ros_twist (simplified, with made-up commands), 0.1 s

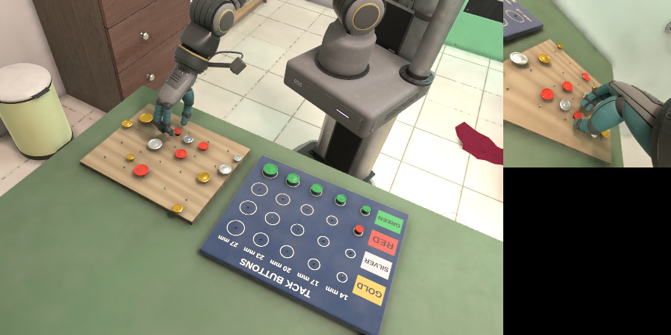R 580 -11 38, 3 1 -100, 99 11 3, 24, tips 13 22 104, 20 58 105, 6 58 105. Base. Camera 863 470 553, -48 -45 -75, -74 66 7

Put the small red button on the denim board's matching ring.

twist: {linear: {x: 0.003, y: -0.001, z: -0.025}, angular: {x: 0.00, y: 0.00, z: 0.00}}
gripper: {position: 0.024}
thumb: {thumb_x: 0.000, thumb_y: 0.000, thumb_z: 0.000}
index: {index_x: 0.000, index_y: 0.000, index_z: 0.000}
middle: {middle_x: 0.000, middle_y: 0.000, middle_z: 0.000}
cmd_vel: {linear: {x: 0.000, y: 0.000}, angular: {z: 0.00}}
